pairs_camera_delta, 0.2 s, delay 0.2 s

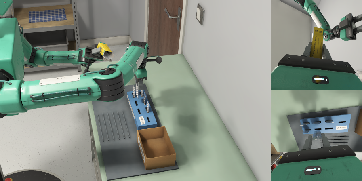R 15 -27 1749, 1 71 71, 28 68 -68, 34. L -143 -180 1704, 51 -7 -85, 85 15 50, 36. Base. Camera 1214, 2 -79 -61

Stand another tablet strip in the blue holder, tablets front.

R: position x=+1 y=+8 z=+17 rotation rx=-6.2 ry=+2.0 rz=+4.0 grip=-2 | L: position x=+0 y=+0 z=-1 rotation rx=+0.1 ry=+0.0 rz=+0.0 grip=-5 | base forward=+0 left=+0 turn_left=+0.0
